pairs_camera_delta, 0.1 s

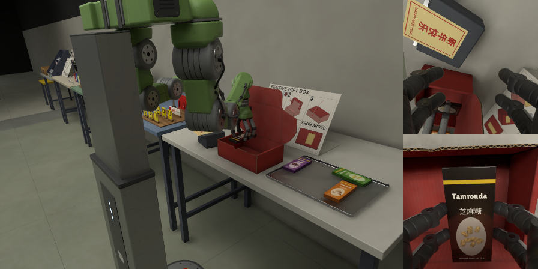R 194 7 1332, 7 93 35, -59 -25 77, 50, tips 18 -33 146, 18 33 146, -18 33 146, -18 -33 146. L 75 -151 1495, 31 94 15, 62 -32 72, 66, tips 18 41 146, 18 -41 147, -18 -41 147, -18 41 147. Base. Camera 598, -7 -93 -36

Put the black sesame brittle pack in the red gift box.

R: position x=+2 y=+33 z=+12 rotation rx=+0.1 ry=+0.0 rz=+0.0 grip=-15 thumb thumb_x=+0 thumb_y=+14 thumb_z=-3 index index_x=+0 index_y=-21 index_z=-5 middle middle_x=+0 middle_y=-21 middle_z=-5 ring ring_x=+0 ring_y=+20 ring_z=-5 | L: position x=+0 y=+0 z=+0 grip=+1 index index_x=+0 index_y=+0 index_z=+0 middle middle_x=+0 middle_y=+0 middle_z=+0 ring ring_x=+0 ring_y=+0 ring_z=+0 | base forward=+0 left=+0 turn_left=+0.0
